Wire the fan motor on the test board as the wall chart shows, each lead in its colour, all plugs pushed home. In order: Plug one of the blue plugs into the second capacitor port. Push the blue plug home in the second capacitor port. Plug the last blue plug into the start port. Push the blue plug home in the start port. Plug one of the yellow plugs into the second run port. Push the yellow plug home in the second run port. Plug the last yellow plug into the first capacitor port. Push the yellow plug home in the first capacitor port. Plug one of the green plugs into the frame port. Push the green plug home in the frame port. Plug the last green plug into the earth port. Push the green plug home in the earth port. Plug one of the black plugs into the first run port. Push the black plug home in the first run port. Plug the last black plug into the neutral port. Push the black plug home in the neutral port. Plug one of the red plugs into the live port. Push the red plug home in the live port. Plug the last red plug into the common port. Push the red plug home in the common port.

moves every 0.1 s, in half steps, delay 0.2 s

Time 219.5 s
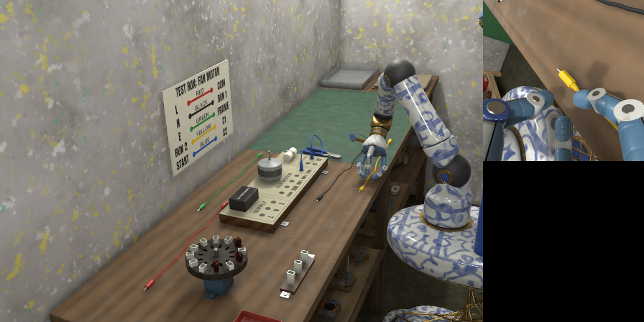C524 R599702660464562430528579555025t500480647i517510647m482510647e618608646

R483528475
R492522484
R497516488
R499510494
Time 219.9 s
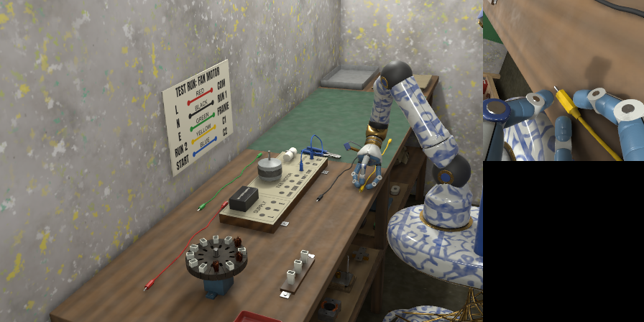C524 R595707654464561430528579555023t500480647i517508646m483509646e616609645

Ri501504501m499504501
Ri502506502
Ri502507502m498506502
Ri489498500m511497500
Ri482494492m518494492
Rm516494492
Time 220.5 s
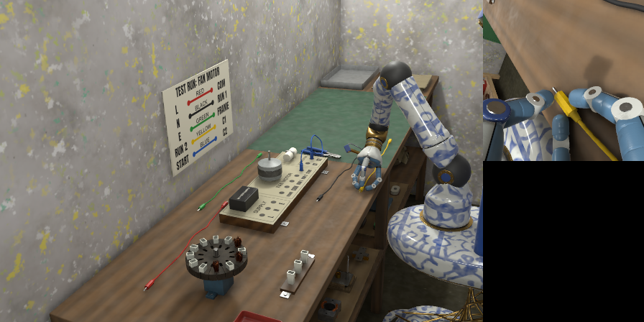C524 R595708654464562430528579555021t500480647i516505645m484506645e615609645

Ri488499494m512498494
Ri488501495m512501495
hold
R500500500m512500495
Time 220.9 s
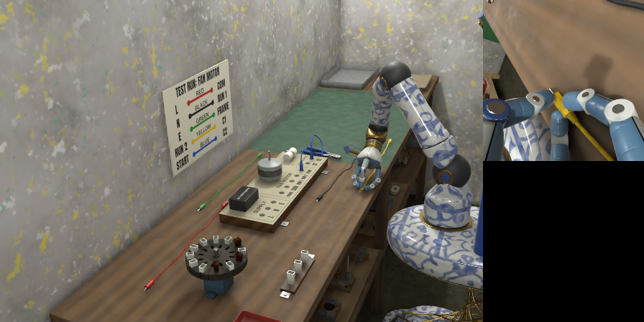C524 R595709654464562430528579555013t500480647i511502644m488502644e615609645

hold
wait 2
Ri480494488m520493488
Ri480494487
Rm520494488
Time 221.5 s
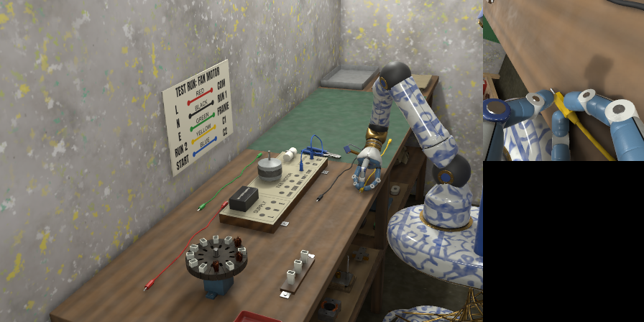C524 R595709654464562430528579555013t500480647i511502644m489503644e615609645

Ri481497489m519497489
hold
Rm519498489
hold
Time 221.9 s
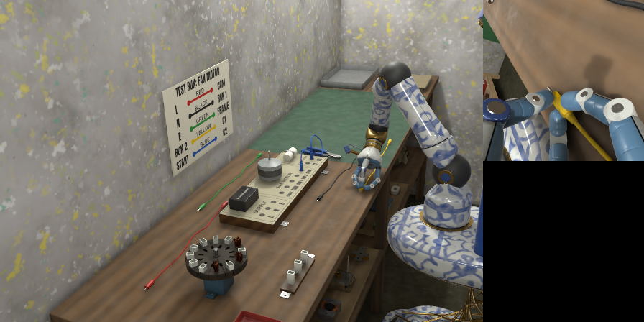C524 R595709654464562430528579555012t500480647i511500643m489500644e615609645

hold
hold
R500478500503498501500
R497452499505496502500
R496430495520486506500
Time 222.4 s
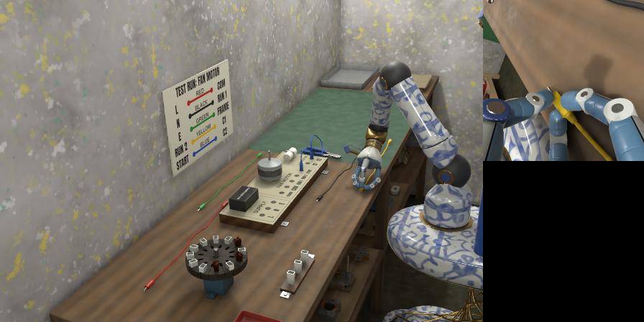C524 R595709654464562430528579555012t500480647i511500643m489500644e616608644

R491422491534474510500
R481428478542468513500
R466446470545466514500
R445464469545466516500
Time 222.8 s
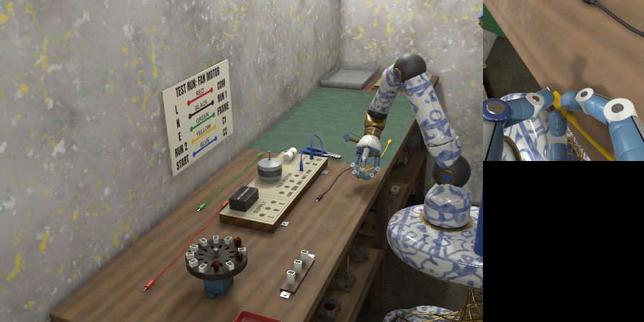C524 R594694652469572438516569571012t500480647i511500643m489500643e630597629

R426476476543468515500
R410482479543468515500
R402482476545468516500
R403480465545468516500
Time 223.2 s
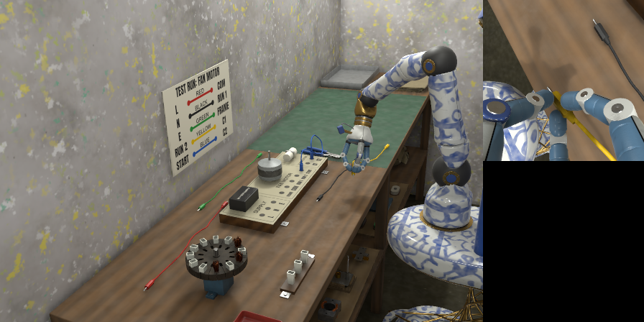C524 R581688647474586457490542590012t500480647i511500643m489500643e641593619

R410480457545468516500
R422488471545468516500
R434496496544468517500
R447502519544468517500
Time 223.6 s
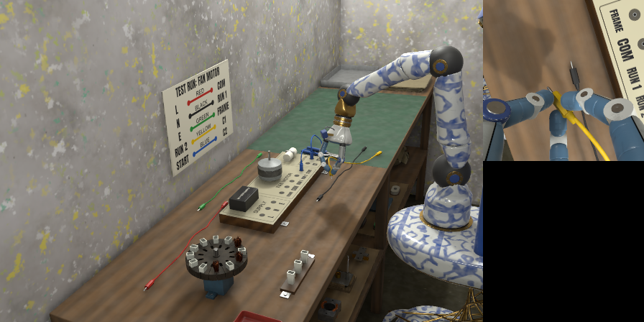C524 R562684640472594481465509593012t500480647i511499643m489500643e642593615

R461508530545466516500
R472512538545466516500
R477514544545468516500
R481514549547468515500
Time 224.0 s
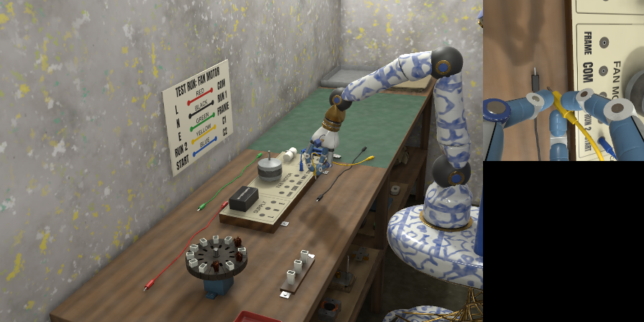C524 R551685645463593503445475579012t500480647i511499643m489500643e641593614

R485514552547468515500
R488518554546468513500
R492520557542470513500
R487520560528480508500
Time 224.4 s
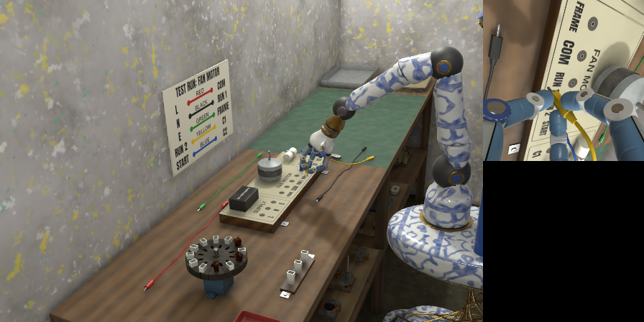C524 R546687655450583523433446551012t500480647i511499643m489500643e641593614

R482518560513492505500
R481516549
R486510536
R493504517
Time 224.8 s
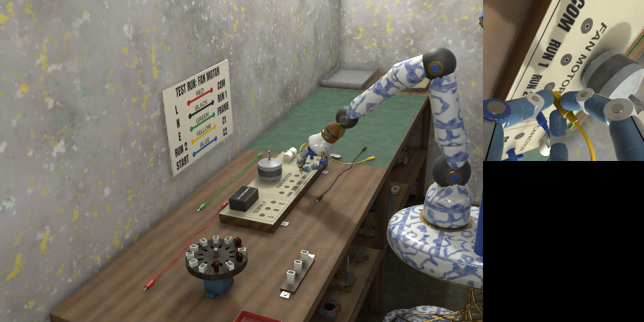C524 R543690667442576530431435533012t500480647i511499643m489500643e634594618

hold
hold
hold
hold
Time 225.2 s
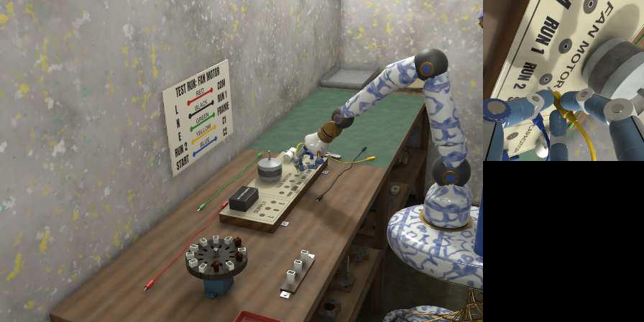C524 R541691670442576530432435533012t500480647i511499643m489500643e633595619

R499508498498500501500
R497514495496500502500
R496514497
R497510499
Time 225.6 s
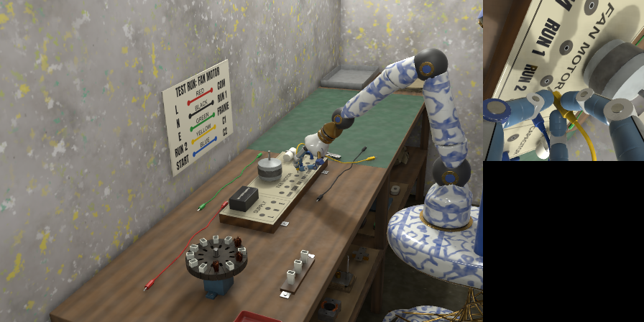C524 R541692670442576530432435534012t500480647i511499643m489500643e632595620

R495508504
R496506506
R498506505
R500506500
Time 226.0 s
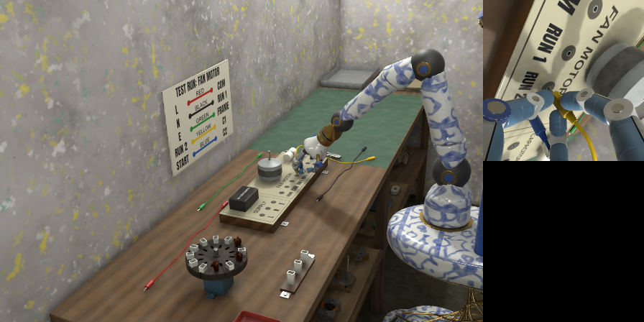C524 R540694671442576530432435534012t500480647i511500643m489500643e631596622

R502508499
R503508496
hold
hold
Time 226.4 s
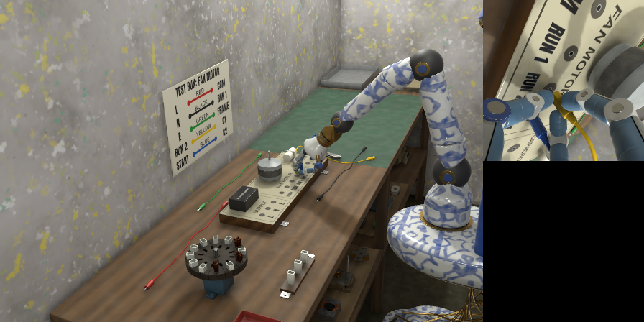C524 R540695670442576530432435534012t500480647i511500643m489500643e631596623

hold
hold
R500510500
R500514500498498501500
R499516498
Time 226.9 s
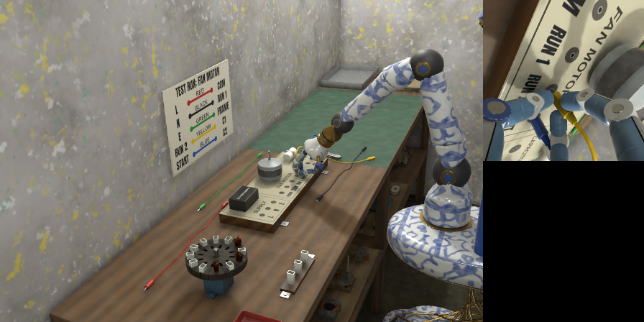C524 R540695670442576530432435533012t500480647i511500643m489500643e631596623

R500514500500500500500
hold
hold
hold
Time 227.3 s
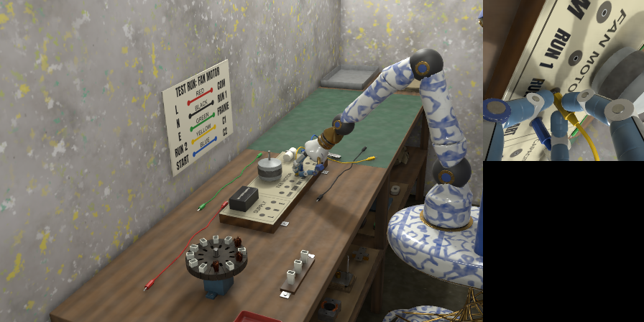C524 R541696670441575530433434533012t500480647i510501643m489502643e631596624

R500506500497500493500i490498495m510498495
R501498502494500487500i499500500m501500500
R498496501492500484500t500499500i501500500m499500500e476504474
R497498504490500480500t500498500i501501500m499501500
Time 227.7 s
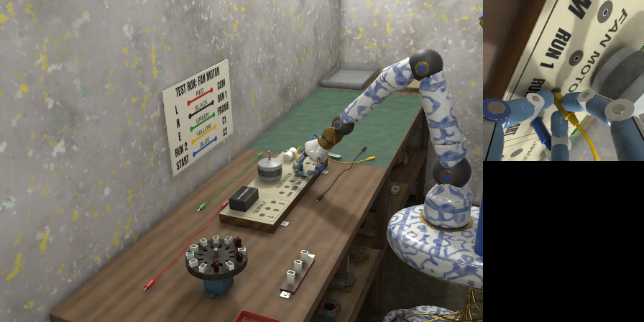C524 R541696670443577528431436534013t500480647i511501643m488502644e630596623

R496498502488500475500t500497500i501501500m499501500
R498496505488500470500t500496500i501502500m498502500
R497494504487500468500t500496500i507507501m494506501
R495492504485502469500t500498500i509510502m494507502
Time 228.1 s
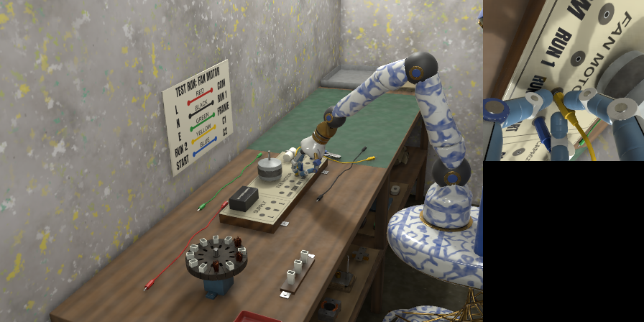C524 R541696670456587521422451539017t500478647i513502644m486503644e623598620

R494490505485502469500i508509503m495507502
R493490503486500471500t500501500i503505502
R495494503489500477500m498503501
R498496501492500484500m498502501
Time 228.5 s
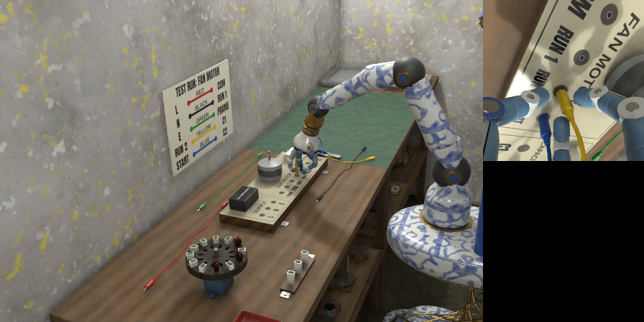C524 R540695671476596512414474543032t500475647i522511646m481510646e614602622

hold
Rm499502500
hold
Rm499501500
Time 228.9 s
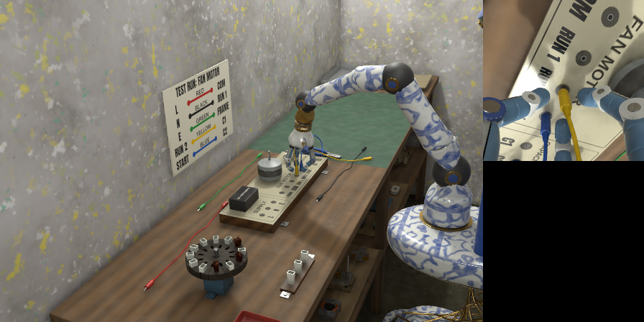C524 R540694671486599507411484544033t500476647i521512647m479512647e610605623

hold
R498500501499500498500t500504500i498499500m502499500
R496502500497500493500t500509500i493496500m507496500
R495504498495500489500t500512500i490494500m510494500
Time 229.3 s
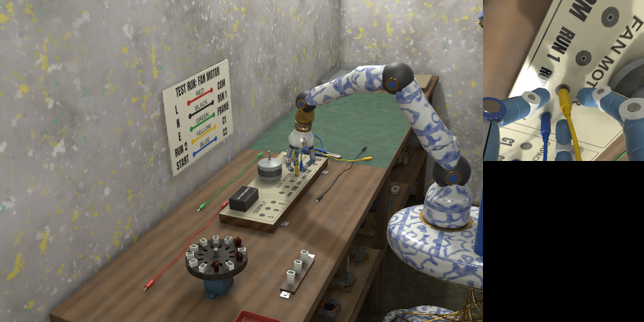C524 R540694671486599507411484544033t500476647i521512647m478513647e610605623

R496504500497500493500t500506500i491494500m510494500
Rt500505500i495497500m505497500
Rt500504498i497498498m503498498
Rt500510496i490494494m509494494
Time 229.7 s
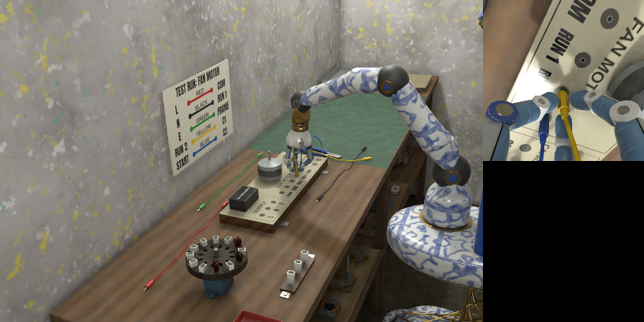C524 R539695671491599505411490544012t500486647i512507647m488507647e607607624

Rt500511495i488493493m511493493
Rt500511495i487493493m512493493
R500500500t500511494i487492492m513493493
R500504500
R500508500t500511495m512493493
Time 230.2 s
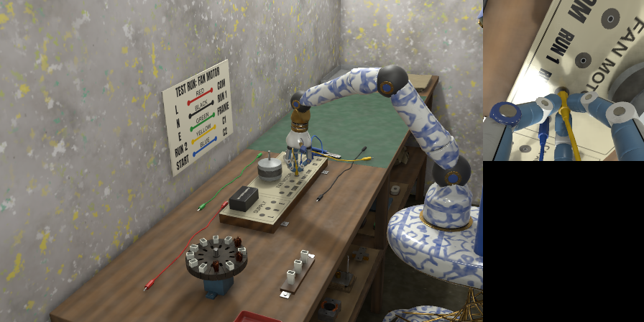C524 R539695671491599504411490544008t500489646i511507646m490506646e607607624

R500514500t500511495i487492492
R500518500t500512494i485491491m514491491
R500522500t500513493i484490490m515491491
R498524501
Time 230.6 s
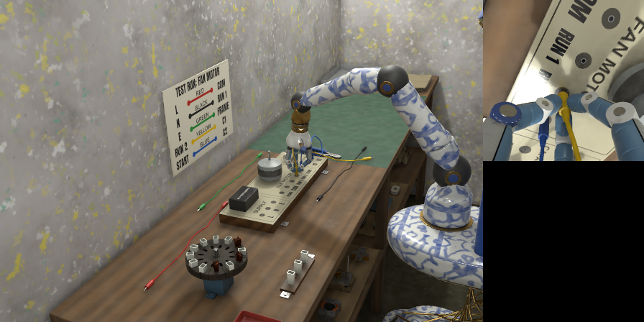C524 R539695671491599505411489544007t500490646i510507646m490506645e607607625

R498520501
Rt500514493i483489490m516490490
Ri482489489
Rt500514492m518490489
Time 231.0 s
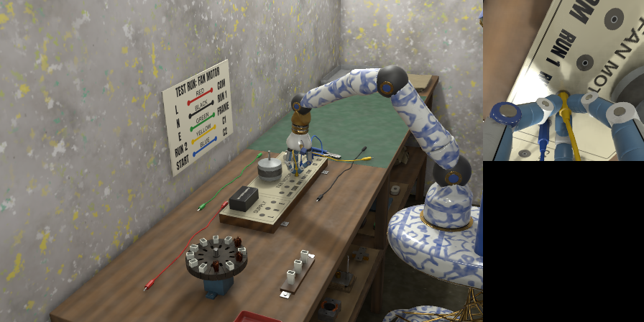C524 R539697670490599505411489544007t500490646i510507645m490506645e607607625

hold
R498516501t500514493m517491489
R498510501t500508496i488492493m512494493
R498504501t500498499i499498498m501500498
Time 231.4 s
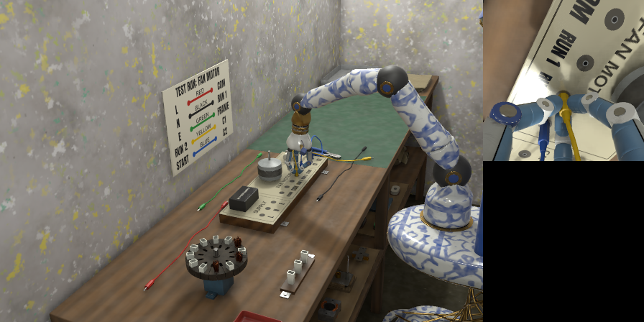C524 R539697670490599505411489544006t500490645i510507645m490505645e607607625

R498500501t500490501i507502501m493504501
R498496501t500490501i508503501m492505501
R500488500503500505500t500491502i508504502m492505502
R505480497505500511500t500497501i503502501
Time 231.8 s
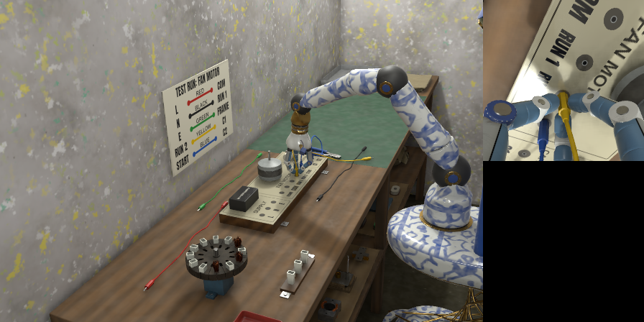C524 R539696671491599505411490544019t500482646i515508646m485508646e607607625

R520470490510500522500m498501501
R532462484513500527500m500500501
R542444482m501500500
R546430485504496498500
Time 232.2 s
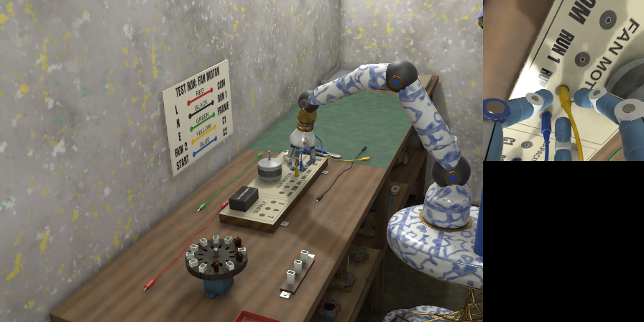C524 R542691669477597511413475543027t500479647i518510647m481511647e618600621

R555424498497488475500
R563428516493482457500m501500500
R566462546492480446500
R567500570491478444500
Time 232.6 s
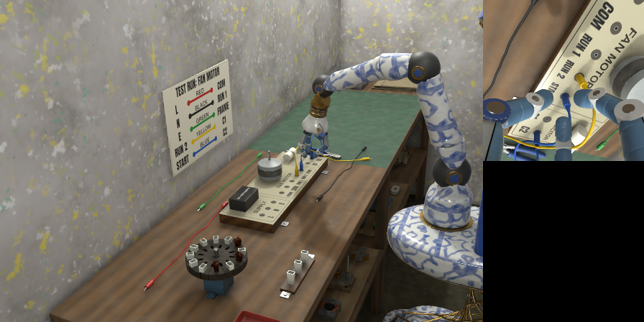C524 R554676668489599509408486536026t500479647i518510647m482511647e626597619

R566524582490476443500
R567534583490476443500
R565540580491478444500
R565542580491478444500
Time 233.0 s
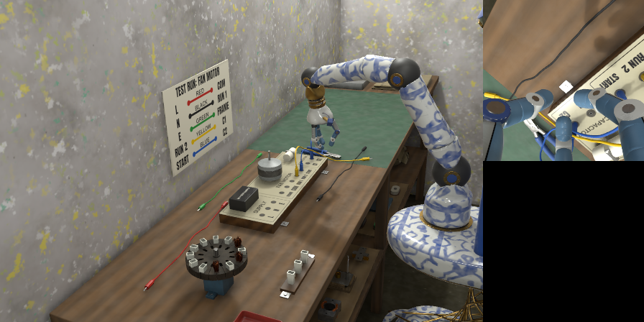C524 R569678684526596504405525519026t500479647i518510647m482511647e612605628

R563544581493476444500
R564548578494476445500
R565550575494476445500
R564552573493478448500
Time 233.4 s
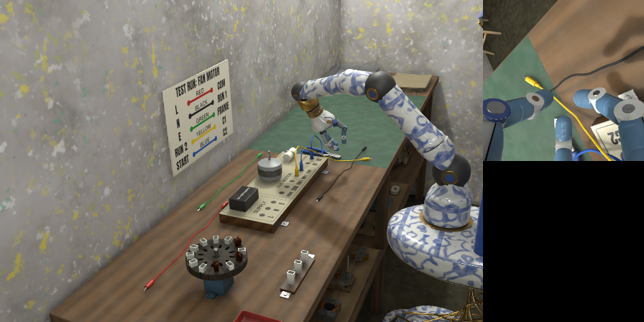C524 R583687700560580506420560501026t500479647i518510647m482511647e599618639

R554548561496484464500
R543542544498492483500
R533532526501496493500e490520511
R519526517
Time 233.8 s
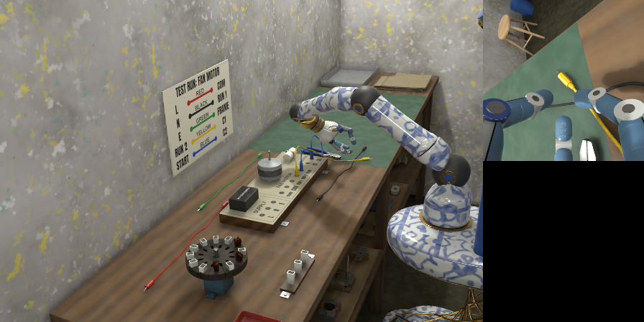C524 R595696713577563511438578491026t500479647i518510647m482511647e593629646

R508514507
hold
hold
hold
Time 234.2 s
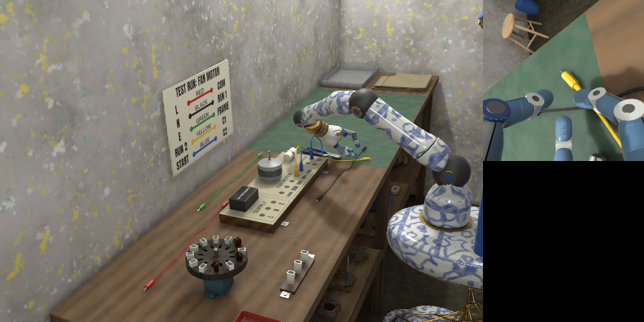C524 R598700715578562512439579491026t500479647i518510647m482511647e592631647

R517504494499496503500
R534512488497490508500
R542522486498488510500
R539530493499490507500
R528530502
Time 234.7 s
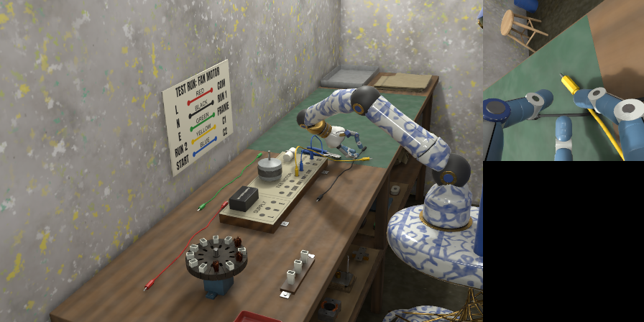C524 R603702714575564515437576487026t500479647i518510647m482511647e596625644

R516524506499498503500
R506512504
R503504501
Ri500501500
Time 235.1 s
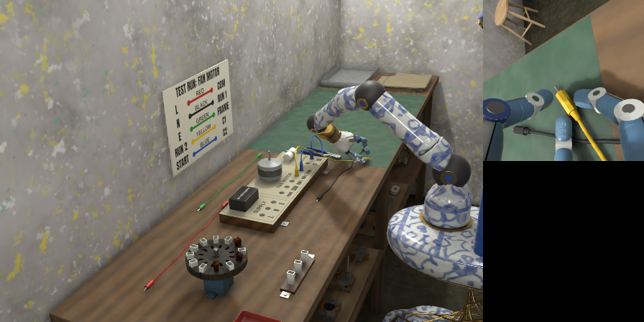C524 R607707714573566518435575484024t500479647i518509647m483509646e597624644

hold
Ri491496500m509496500
Ri484492494m517491493
hold
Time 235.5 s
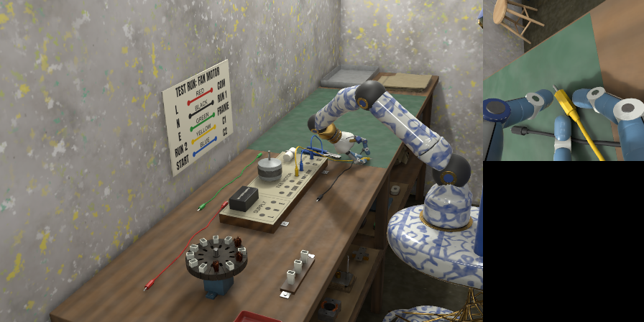C524 R608708714572567518435575484024t500479647i517509646m483509646e597623644

Ri489496494m511495493
Ri490499495m510500495
Ri490500496m509501496
hold
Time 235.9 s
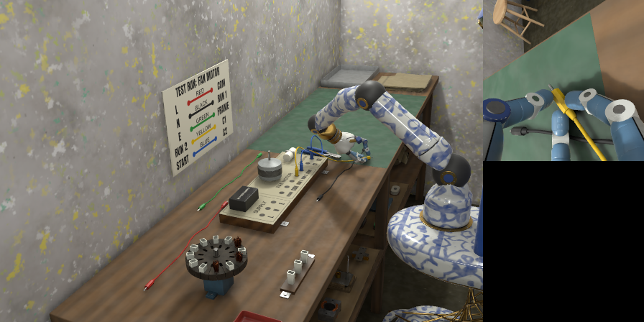C524 R608708714573567518435575484014t500479647i512503646m489502644e597624645

Ri490499496
hold
hold
Ri481492488m519493488
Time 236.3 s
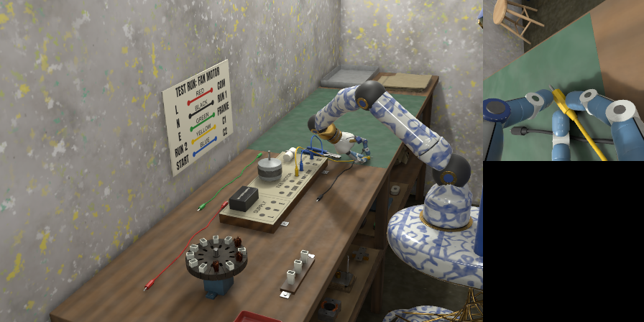C524 R608708714573567518435575484014t500479647i512504646m489503645e597624645

Ri480492488m520493487
Rm519494488
Ri481496489m517499491
Ri482498490
Rm516500492
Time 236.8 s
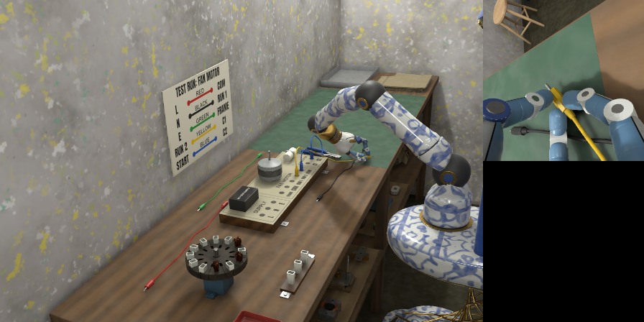C524 R608708714573567518435575484012t500479647i512500645m491498642e597624644

hold
hold
hold
R499476498500502504500
R499452498502506513500
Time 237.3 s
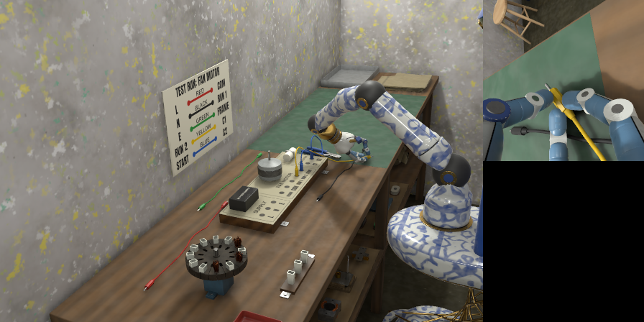C524 R608708714573567518435575484012t500479647i512501644m491499643e597624644

R496432497503512530500
R489426496505518547500
R477434489505520556500
R460450482505522557500
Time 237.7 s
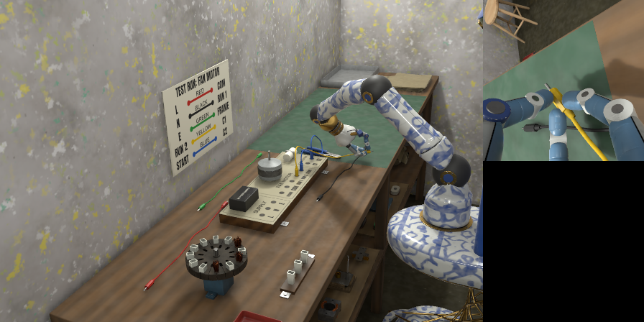C524 R606698713563577515424564490012t500479647i511501644m491499643e607613642

R444468476505522557500
R437480470505522557500
R436486469505520557500
R434486469504520558500
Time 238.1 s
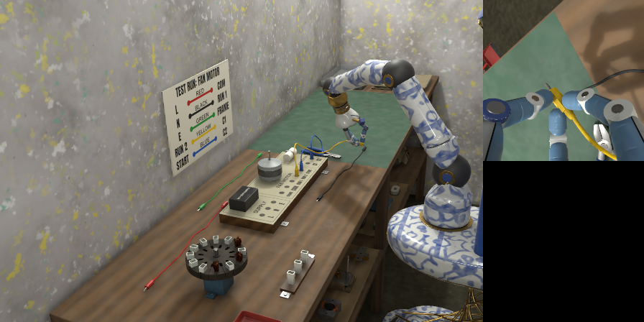C524 R596689709529595511404528506012t500479647i511501644m491499643e620603636

R434484469504522558500
R433482468504522558500
R433484468505520557500
R432490470506520559500
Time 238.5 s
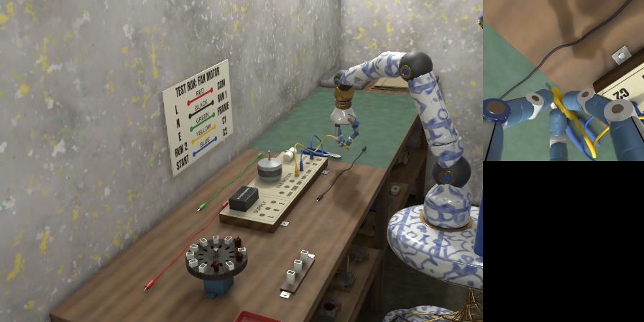C524 R581685702490599514403487521012t500479647i511501645m491498643e630597630

R429498472504520560500
R427506477505518556500
R434520487504514540500
R443530496502508523500
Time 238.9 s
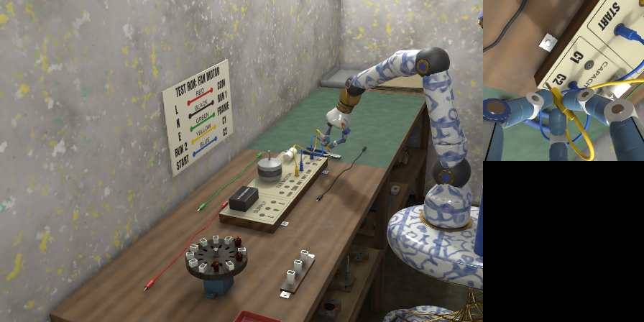C524 R566683697454586522421449533012t500479647i511501645m491498643e637595625

R457530503501504511500
R473526504
R487516502
hold
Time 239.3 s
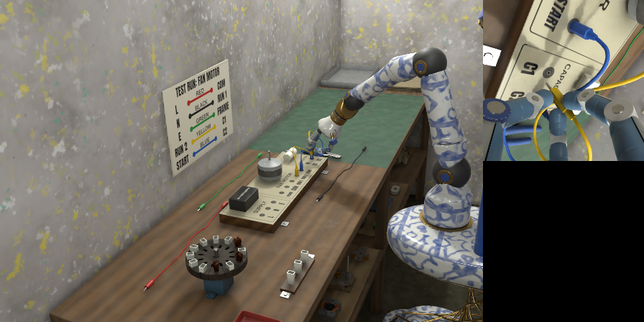C524 R555688696443578526431438537012t500479647i511501645m491498643e633597629

R500502500
hold
R500502500501500502500
R497504495506500504500
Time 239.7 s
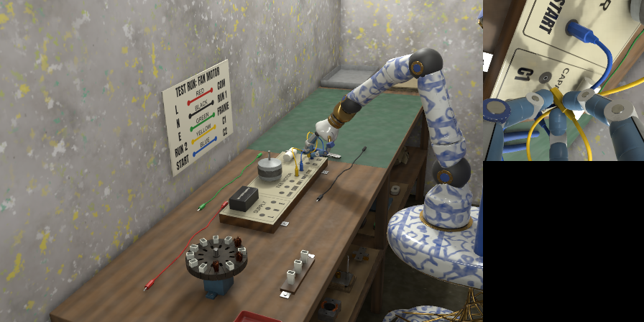C524 R554690697443578526431438537012t500479647i511501645m491498643e633597629

R496510491509500505500
R497512495
R498510501503500501500
R495508504
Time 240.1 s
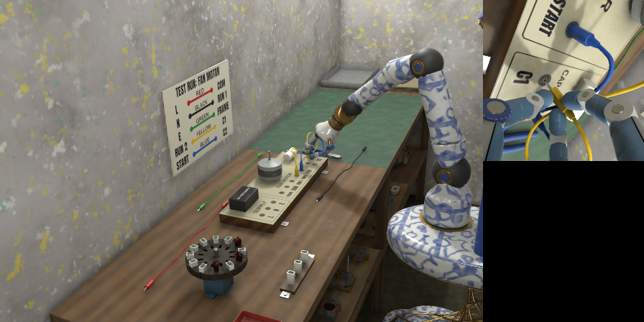C524 R553691696441576529432435534012t500479647i511501645m491498643e633597629

R496508506
R498508505
R500506500
R501506497
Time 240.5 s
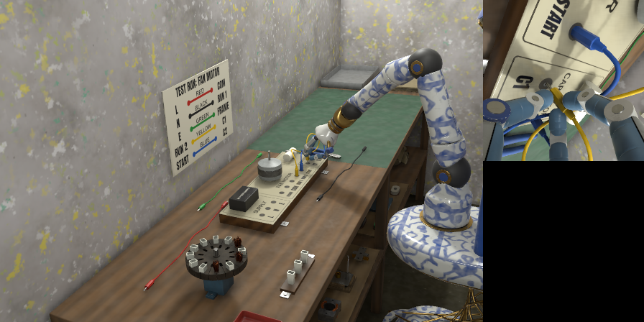C524 R553693697441575530432434534012t500479647i511501645m491498643e632597631

R501508497
R501506497
hold
hold
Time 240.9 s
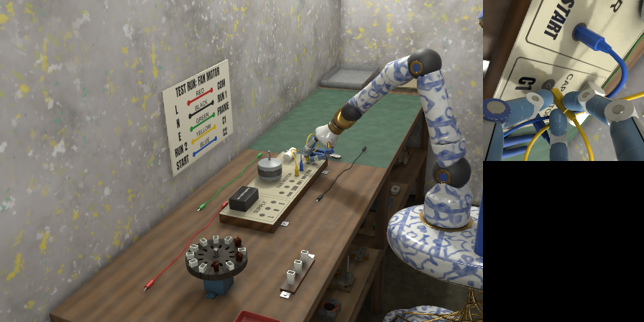C524 R553694696441575530433434533012t500479647i511502645m490499643e632597631

hold
R498508496
R499514494e491502500
R500516496
